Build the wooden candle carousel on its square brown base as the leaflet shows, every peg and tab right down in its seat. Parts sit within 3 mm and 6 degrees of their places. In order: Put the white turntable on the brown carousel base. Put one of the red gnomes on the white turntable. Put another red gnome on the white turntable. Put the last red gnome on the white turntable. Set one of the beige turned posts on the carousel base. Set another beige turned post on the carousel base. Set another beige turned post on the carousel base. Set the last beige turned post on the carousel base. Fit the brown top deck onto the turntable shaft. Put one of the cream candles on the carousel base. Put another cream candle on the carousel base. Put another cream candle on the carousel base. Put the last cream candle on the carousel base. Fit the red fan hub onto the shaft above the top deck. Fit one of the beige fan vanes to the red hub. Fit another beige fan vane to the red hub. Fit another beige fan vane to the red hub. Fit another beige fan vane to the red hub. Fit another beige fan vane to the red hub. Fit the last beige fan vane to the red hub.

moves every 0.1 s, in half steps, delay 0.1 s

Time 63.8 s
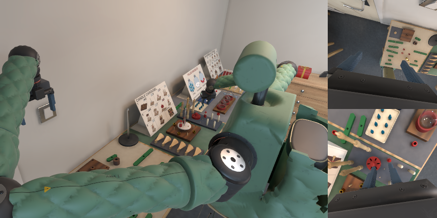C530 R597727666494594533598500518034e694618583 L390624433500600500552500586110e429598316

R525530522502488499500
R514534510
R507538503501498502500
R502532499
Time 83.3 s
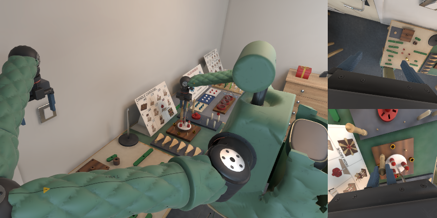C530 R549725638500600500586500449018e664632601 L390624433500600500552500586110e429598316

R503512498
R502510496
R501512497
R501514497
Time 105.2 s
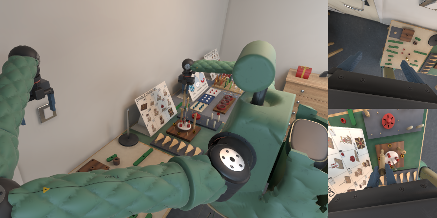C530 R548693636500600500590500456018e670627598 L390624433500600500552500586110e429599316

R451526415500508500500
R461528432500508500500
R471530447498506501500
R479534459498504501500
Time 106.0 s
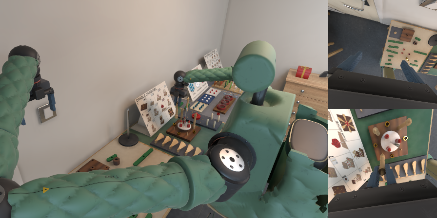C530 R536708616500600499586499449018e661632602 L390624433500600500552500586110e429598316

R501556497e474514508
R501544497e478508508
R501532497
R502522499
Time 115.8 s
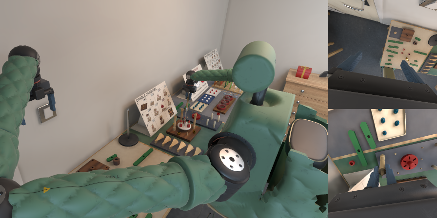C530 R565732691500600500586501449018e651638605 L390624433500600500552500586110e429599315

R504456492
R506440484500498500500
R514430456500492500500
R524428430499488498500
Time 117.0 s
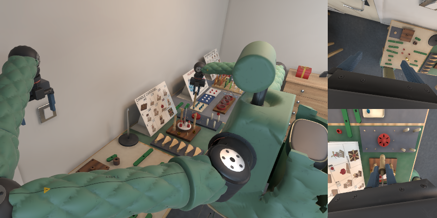C530 R573700649499600501596501472018e683623591 L390624433500600500552500586110e429599316

R484468385499482498500
R477476389500482500500
R470488394498482501500e496508505
R471496406498484501500
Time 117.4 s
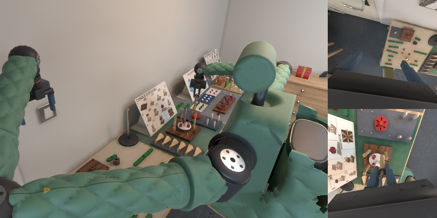C530 R569694626500600501599501484018e689620587 L390624433500600500552500586110e429599316

R469506417498486501500
R470516426499488498500
R474526438499490498500
R475534447500490500500
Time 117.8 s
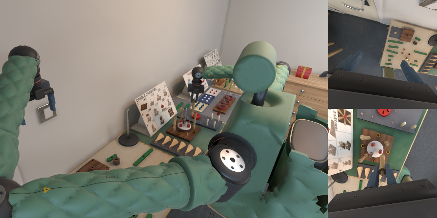C530 R563697610500600500600500494018e687621588 L390624433500600500552500586110e429599316

R480544458
R484552467500496500500
R490560478
R494562485
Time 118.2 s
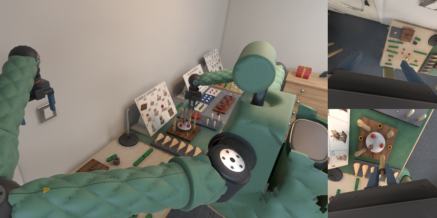C530 R559707603500600500600500498018e683623591 L390624433500600500552500586110e429599316

R498558490
R499548496
R502536499
R502524499
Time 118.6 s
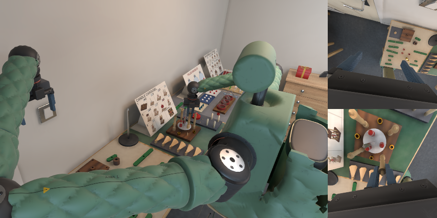C530 R558719602500600500600500498018e679625593 L390624433500600500552500586110e429599316

R501510497
hold
hold
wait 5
R501504487
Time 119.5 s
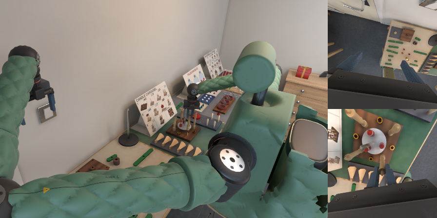C530 R558722602500600500600500498018e678626594 L390624433500600500552500586110e429599316

R500514478
R499518481
R499518491
R501516497
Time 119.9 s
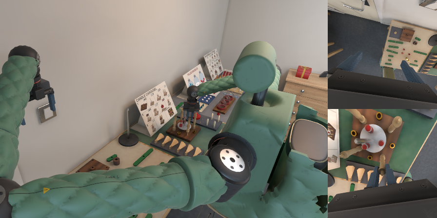C530 R558726599500600500600500498018e677627595 L390624433500600500552500586110e429599316

R502514499
R503512498501500502500
R502512496
R501512497
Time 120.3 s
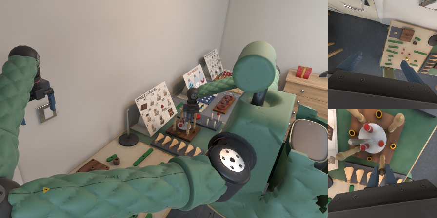C530 R558729599500600500600500498018e677628595 L390624433500600500552500586110e429599316

R499514498
R501516497
R501514497
hold
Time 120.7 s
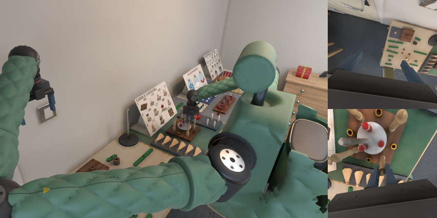C530 R558733599500600501600500498018e676628595 L390624433500600500552500586110e429599316

R501500497
hold
hold
R501502497500500500514
hold
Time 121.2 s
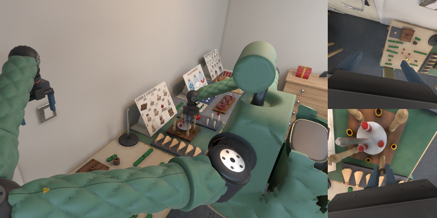C530 R558733599499600501600501498018e675629595 L390624433500600500552500586110e429599316

hold
R500496500
hold
hold
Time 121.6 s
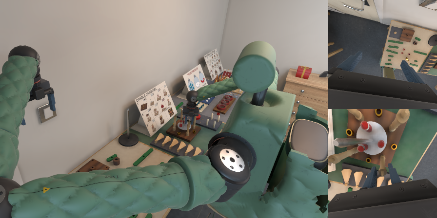C530 R558734599500600501600500498032e675629596 L390624433500600500552500586110e429599316

hold
hold
R501478497
R501458497
R501444497
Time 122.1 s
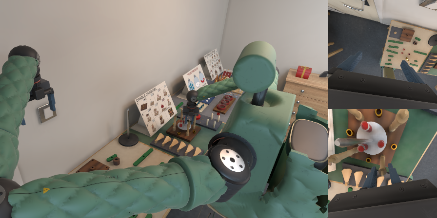C530 R558732599499600501600501498032e675629595 L390624433500600500552500586110e429599316

R501442494500500500518
R490442490500504500500
R476448480500510500500
R458458471500520500500
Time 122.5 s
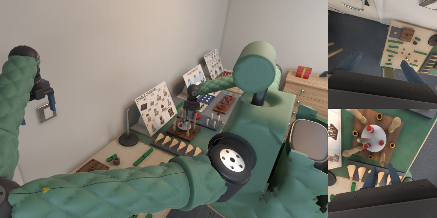C530 R557721598499600501600501497032e678626594 L390624433500600500552500586110e429599316

R445468463500530500500
R435480455500538500500
R431486453500538500500e425528535
R428490448498538501500e412528534
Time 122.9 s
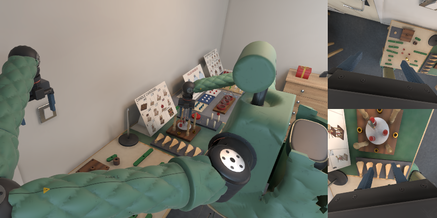C530 R547715592499600501597501478050e670630598 L390624433500600500552500586110e429599316

R425488447500538500500
R424494443500540500500
R424496446500538500500
R421498445500538500500
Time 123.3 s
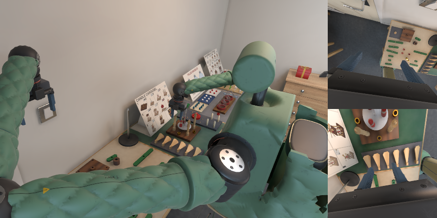C530 R531713581500600501587500452050e654635604 L390624433500600500552500586110e429599316

R421500445500538500500
R420502444500540500500
R420502444499540503500e391530512
R421502445499538503500
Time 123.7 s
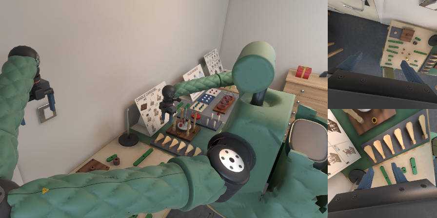C530 R514714570501600500571500429050e634642608 L390624433500600500552500586110e429599316

R421504445500538500500
R420506444500538500500
R419506442501538502500
R421508445501538502500
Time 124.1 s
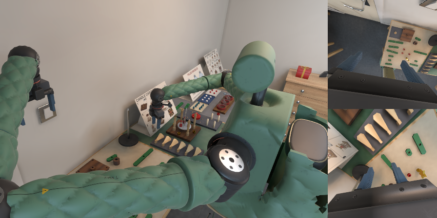C530 R497715559500600500548500412050e613648609 L390624433500600500552500586110e429599316

R420508444500538500500e389530484
R418508445500538500500e389528480
R417508443500540500500e390530474
R420512444499540503500e396534470
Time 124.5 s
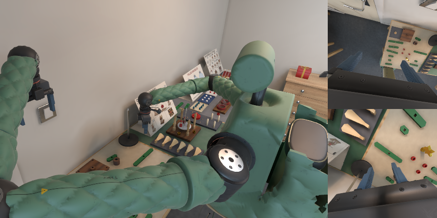C530 R480718548500600500522500403050e592654606 L390624433500600500552500586110e429598315

R419512446499538503500e398532466
R419514446501538502500e398532461
R419512446500538500500
R421514445500538500500
